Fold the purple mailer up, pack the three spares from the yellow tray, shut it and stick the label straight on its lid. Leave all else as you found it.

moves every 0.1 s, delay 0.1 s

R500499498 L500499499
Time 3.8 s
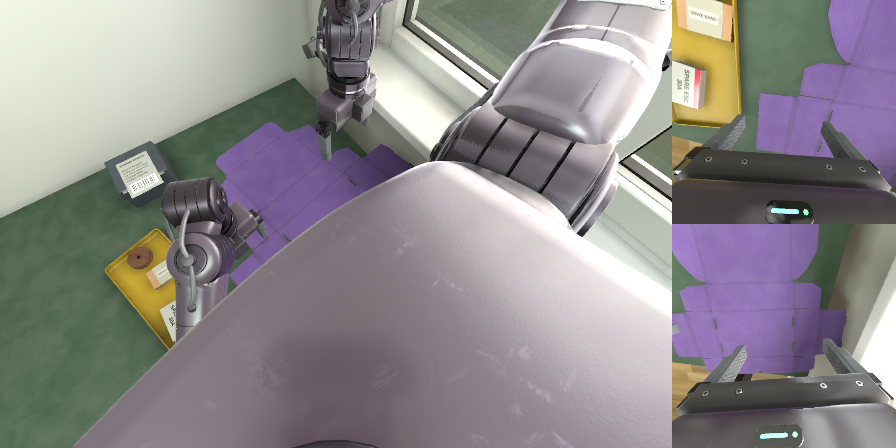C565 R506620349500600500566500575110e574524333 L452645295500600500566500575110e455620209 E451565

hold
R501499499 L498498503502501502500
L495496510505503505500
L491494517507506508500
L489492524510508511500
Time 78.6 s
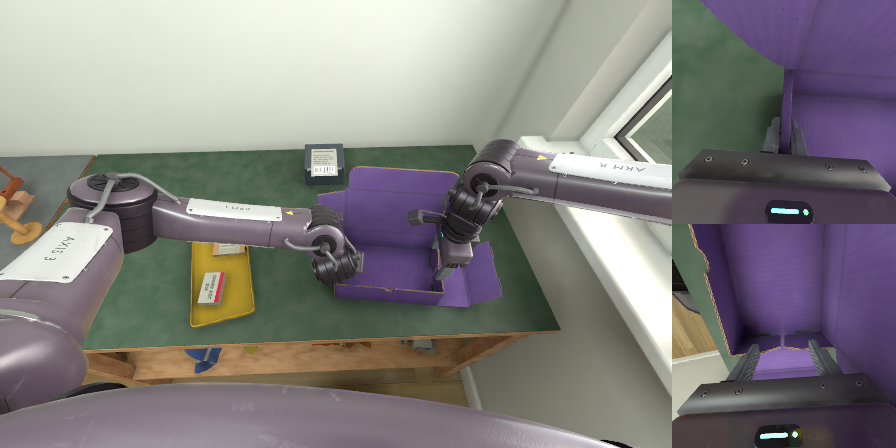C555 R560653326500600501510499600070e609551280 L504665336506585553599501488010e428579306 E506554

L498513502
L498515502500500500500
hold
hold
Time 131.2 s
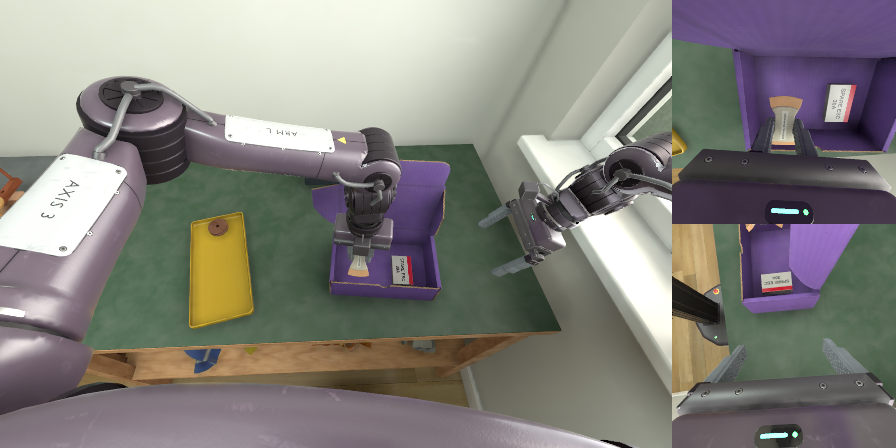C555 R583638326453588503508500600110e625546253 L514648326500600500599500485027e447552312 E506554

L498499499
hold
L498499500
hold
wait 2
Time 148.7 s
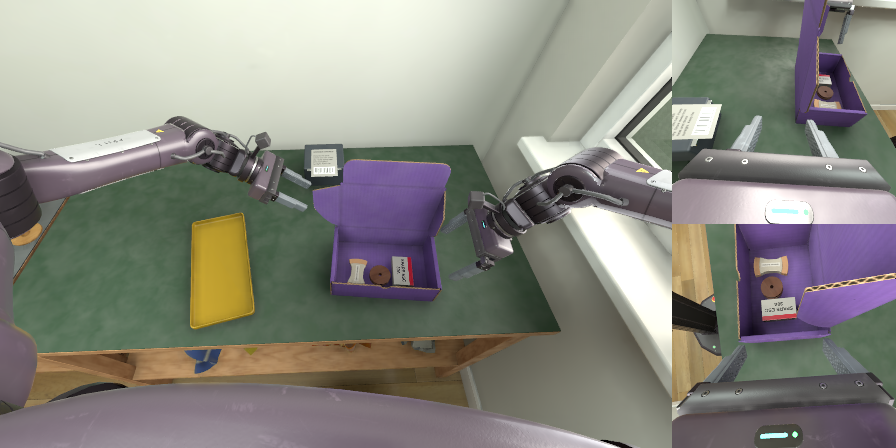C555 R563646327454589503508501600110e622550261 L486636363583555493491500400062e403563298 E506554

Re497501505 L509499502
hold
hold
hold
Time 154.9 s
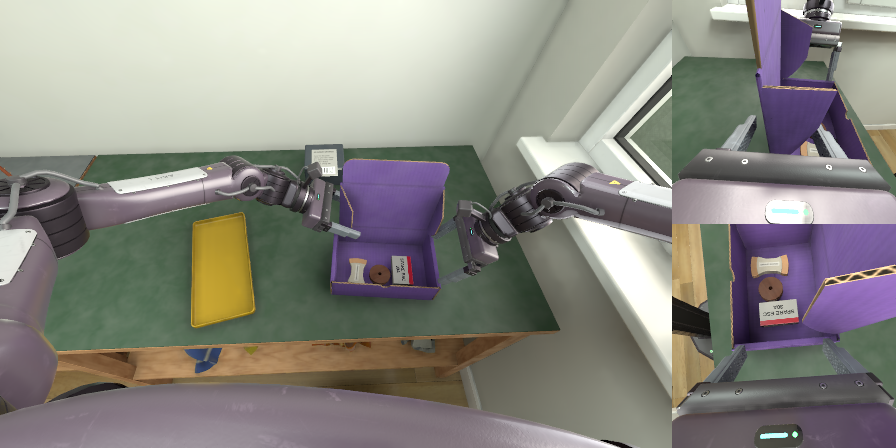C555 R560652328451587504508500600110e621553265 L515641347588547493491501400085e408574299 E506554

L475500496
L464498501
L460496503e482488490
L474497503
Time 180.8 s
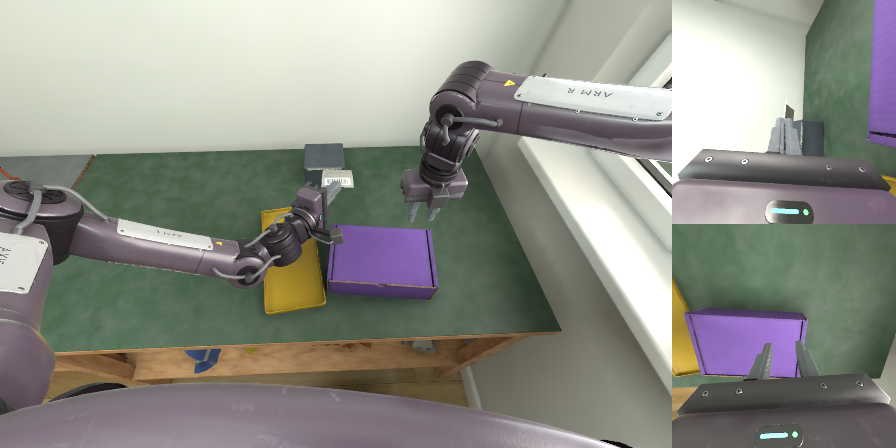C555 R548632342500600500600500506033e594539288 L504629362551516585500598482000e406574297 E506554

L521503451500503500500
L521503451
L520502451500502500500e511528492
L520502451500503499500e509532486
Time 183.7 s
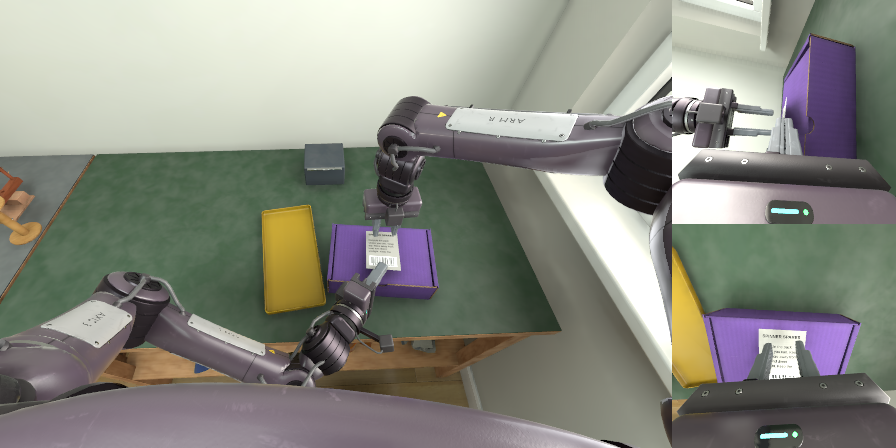C555 R529646341500600499600500506033e581547296 L527646320557515581499598482000e423607282 E506554

R500511499
R500509499
R500505499
hold
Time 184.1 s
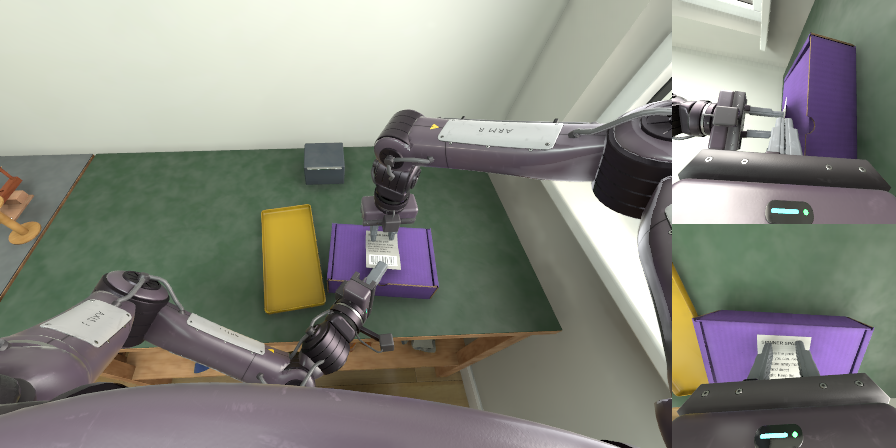C555 R529650341500600500600500506033e579550297 L527645320557516581499598482000e422607283 E506554

hold
L500500500
hold
hold
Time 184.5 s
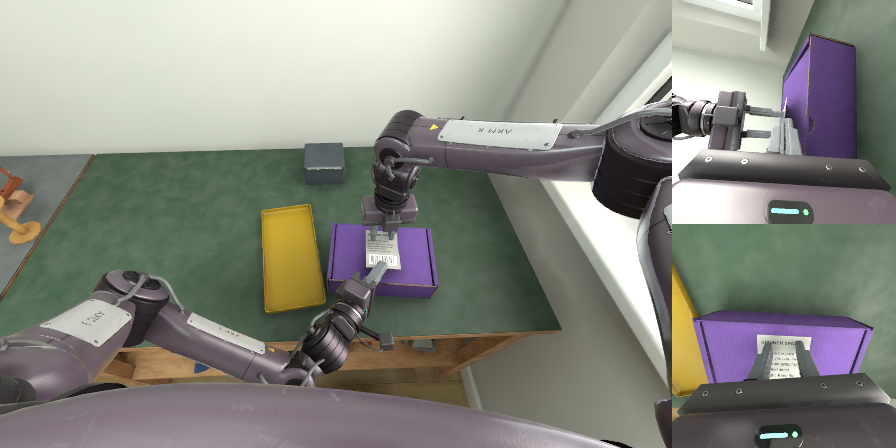C555 R529650341500600500600500506033e579550297 L527646321557516581499598482000e422607283 E506554

hold
L500499499500500500510
L500499499500500500509
L500498498
hold
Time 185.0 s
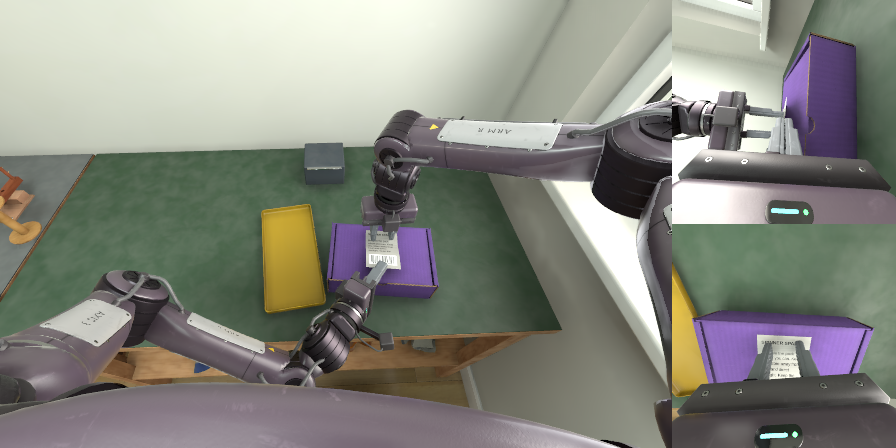C555 R529650341500600500600500506033e579550297 L527646321557516581499598482000e422607283 E506554

L500499498
hold
hold
L500499499
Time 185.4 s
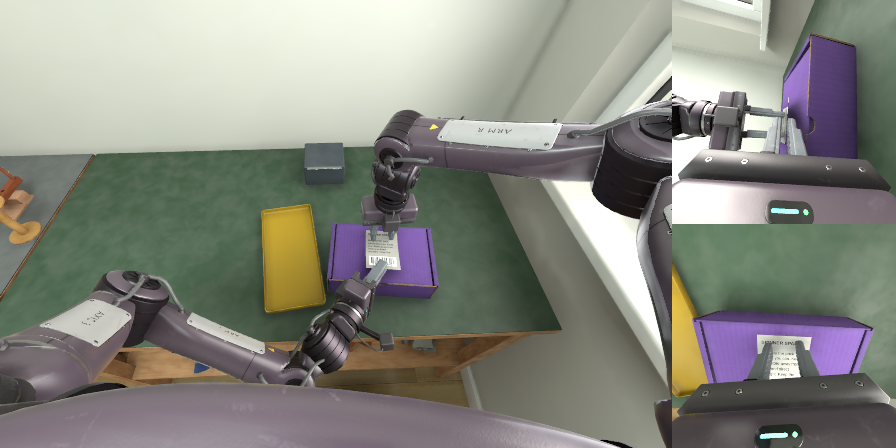C555 R529650341500600500600500506033e579550297 L527645320557516581499598482009e422607283 E506554

hold
L499498500
L498498498
L496498494
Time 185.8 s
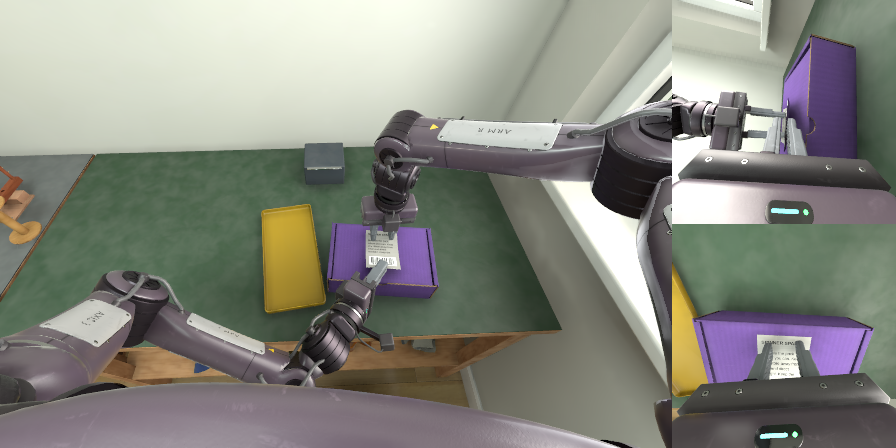C555 R529650341500600500600500506033e579550297 L527645320557516581499598482009e422607283 E506554

R500502498 L493497487e490504489
R500493498 L487496479e482508478
R500486491 L481490472e476508471
R498486475 L478479469e470504467
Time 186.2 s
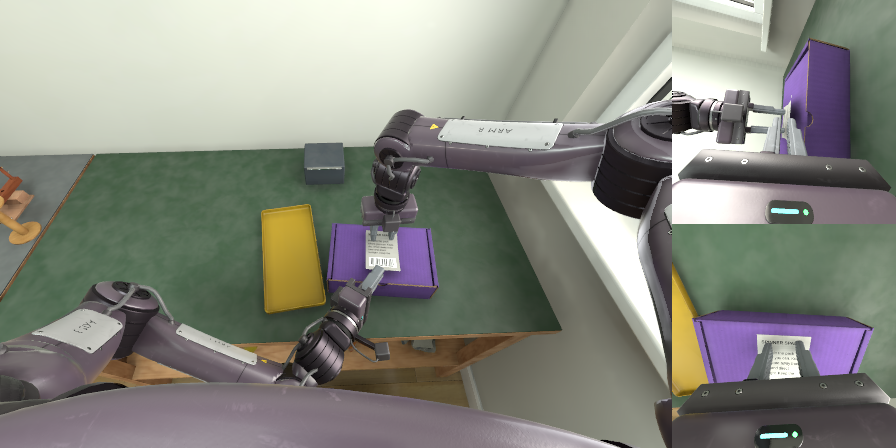C555 R529649341500600500600500506033e579549296 L524644314557516581498598482009e418609277 E506554

R498494467 L475472473e467497470
R499505478 L469471483e463487478
R500514492 L463473493e459477483
R500514499 L460475500
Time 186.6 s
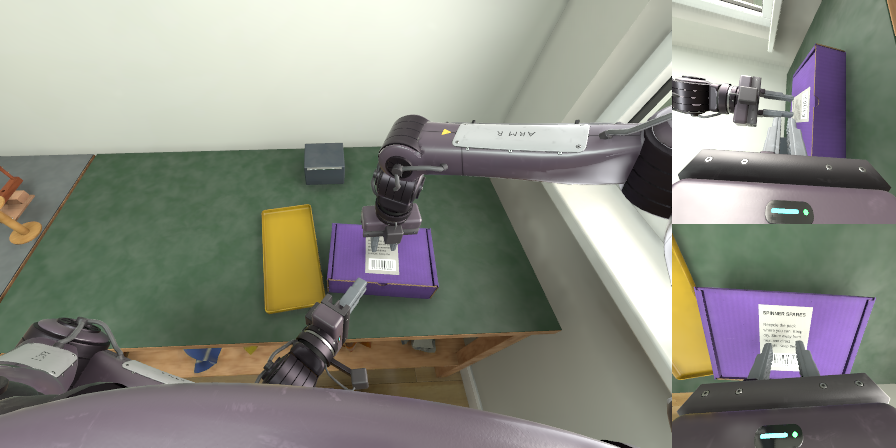C555 R528647331500600500600500506033e585548295 L512633305557516581498598482009e403608266 E506554

L466480502
R500494499 L483489500
R500488492 L497497499
R500486477
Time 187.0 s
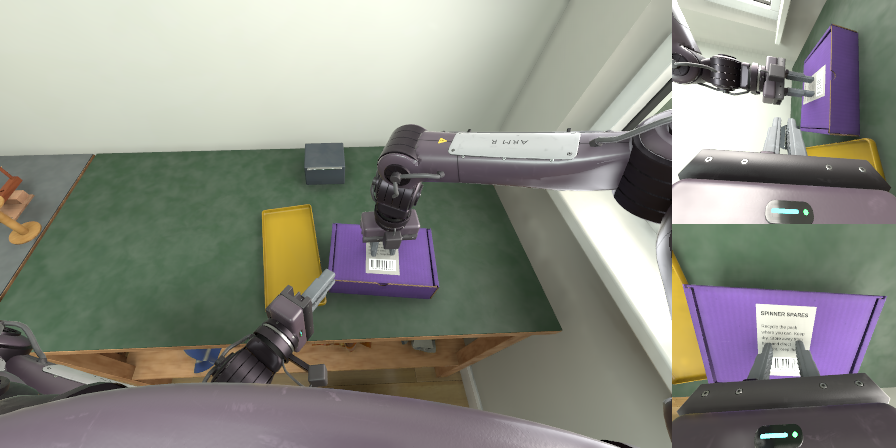C555 R528649331500600500600500506033e585549295 L499625304557516581498598482009e390596261 E506554

R499492469
R500505479
R500513491
R500514497
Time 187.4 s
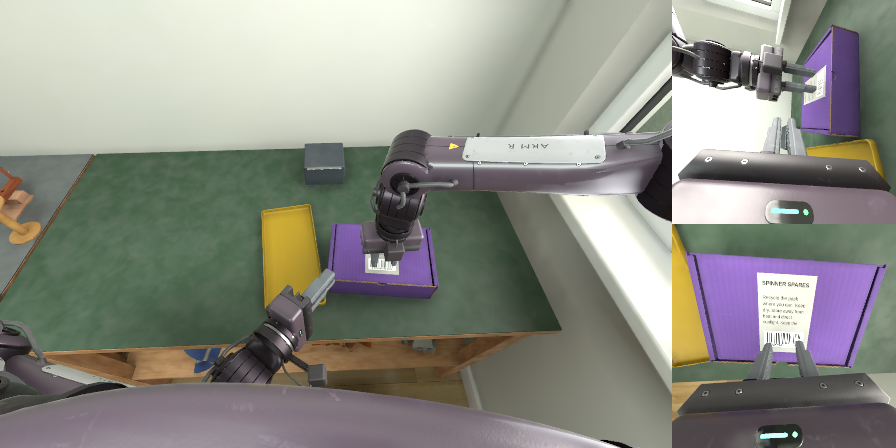C555 R527647322500600500600500506033e589549293 L499625305557515581499598482009e389597262 E506554

hold
R500494499
R501488499e502492499 L500499498
R501491499e499493500
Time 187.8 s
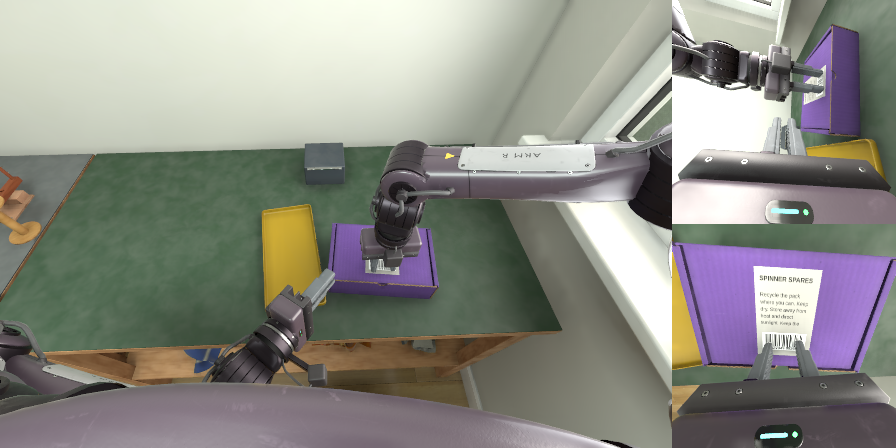C555 R527650321500600500600500506033e588550293 L499625305557516581499598482009e390597261 E506554

hold
hold
hold
hold
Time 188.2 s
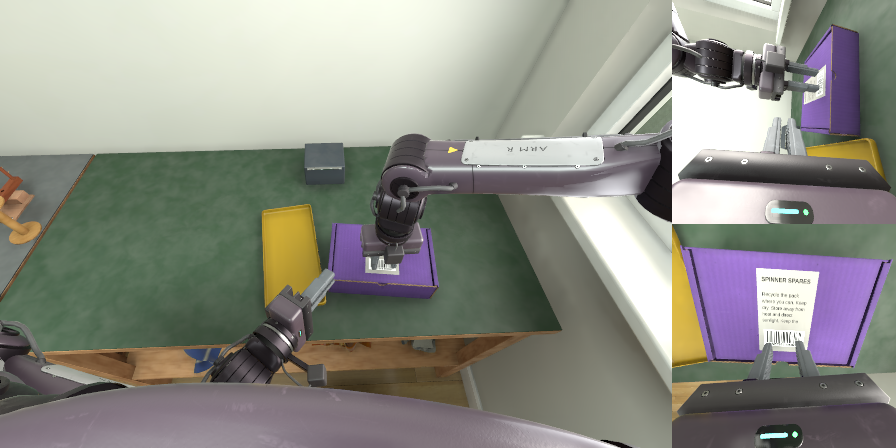C555 R528647321500600500600500506033e589548293 L498625305557516581499598482009e390596261 E506554

hold
L501500499
R501500499
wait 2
R501499499
R502498499500500500538 L501499498500500500540
R512487498500494500500 L501499498500500500540
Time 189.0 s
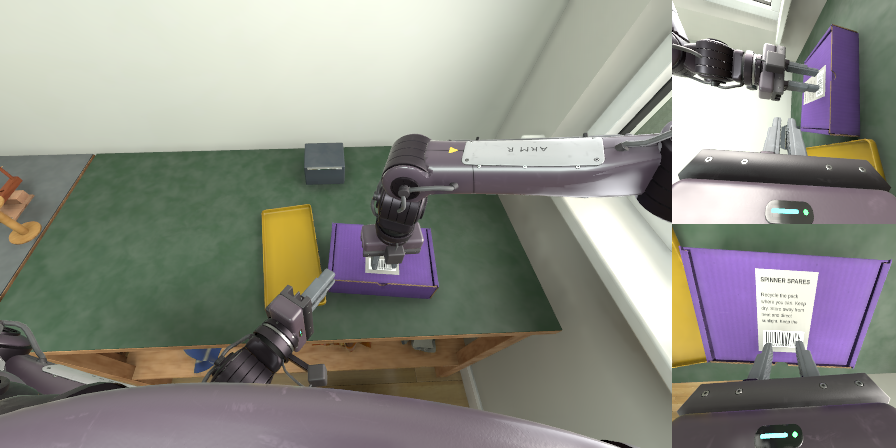C555 R528648321500600500600500506033e589548293 L499625305557516581499598482009e390597261 E506554

R525475498501487500500 L501500499500500500540
R536473498501484501500 L501500499500500500540
R543479497500484500500 L501499498500500500540
R545484498499484500500e528486477 L501499499500500500538
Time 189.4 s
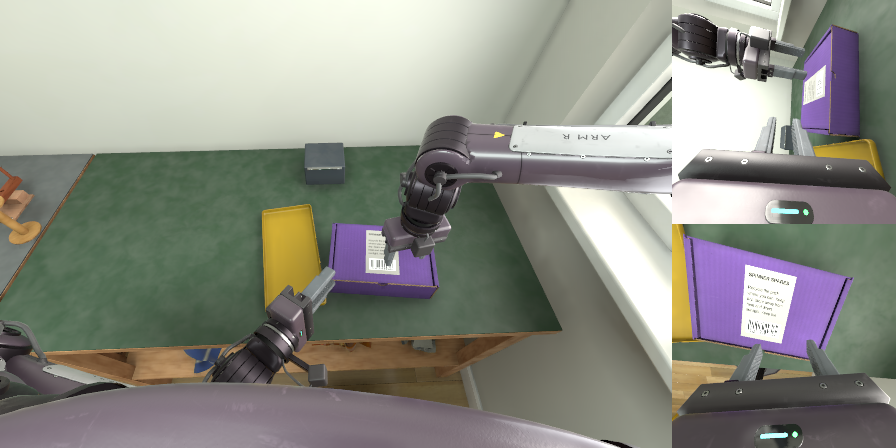C555 R540638321500600501597500525070e598543287 L499625305557516581499598482030e390597261 E506554

R545486499499483500500e527486475
R545486499500483500500
R545486498500483499500
R546486498500483499500
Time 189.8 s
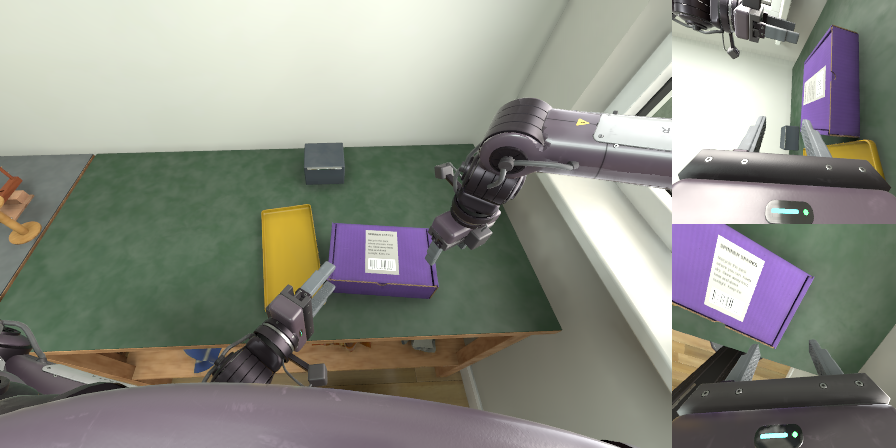C555 R560632320500600500587500549071e610537275 L499625305557516581499598482058e389597261 E506554

R544487498500484500500
R529491499500489500500
R511496499
hold
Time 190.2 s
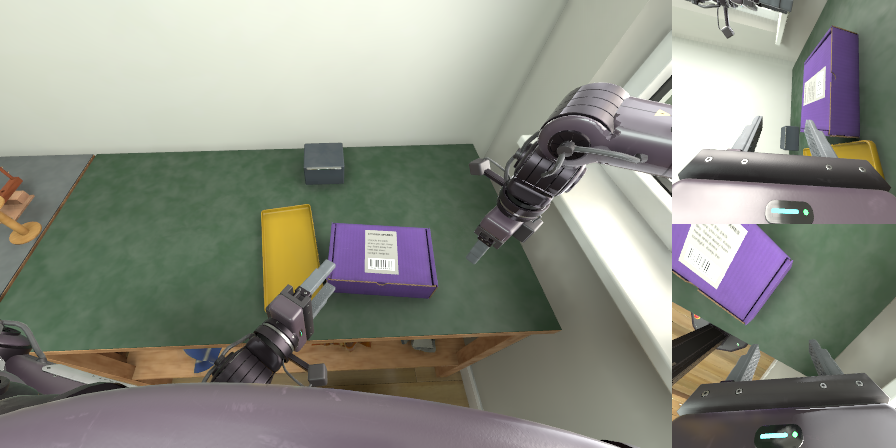C555 R575628320499600500576501565071e618536265 L499625305557516581499598482060e389597262 E506554

hold
hold
R499500499
hold
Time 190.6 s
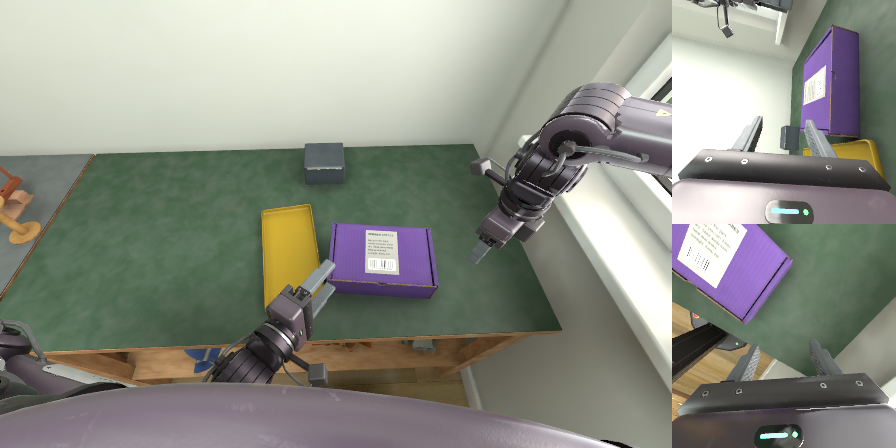C555 R575628320500600500576500565071e619536264 L499625305557516581499598482060e389597261 E506554

hold
hold
hold
hold
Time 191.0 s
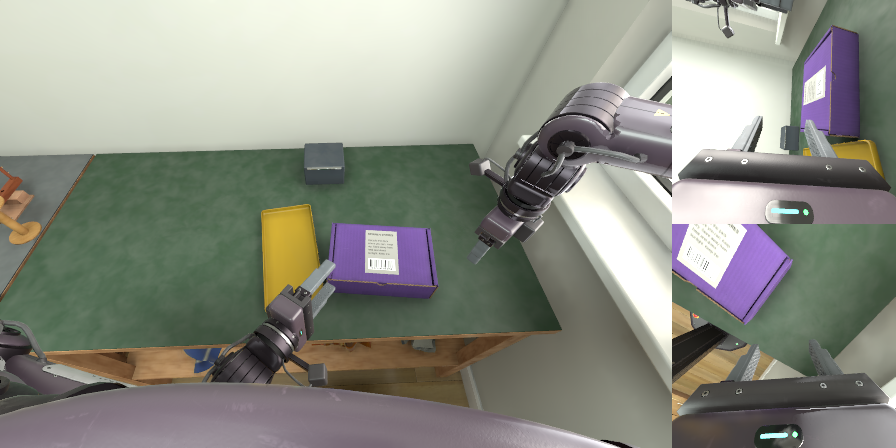C555 R575628320500600500576500565071e618536265 L499625305557516581499598482060e389597261 E506554

hold
hold
hold
hold
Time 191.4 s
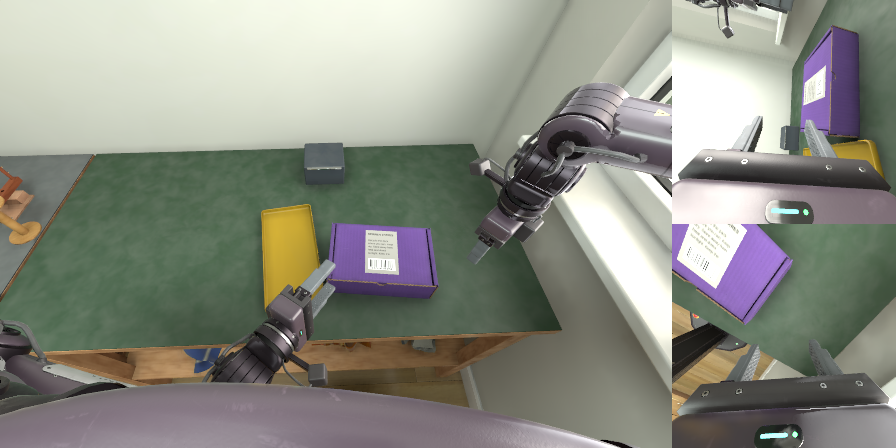C555 R575628320500600500576500565071e618536265 L499625305557516581499598482060e389597261 E506554

done
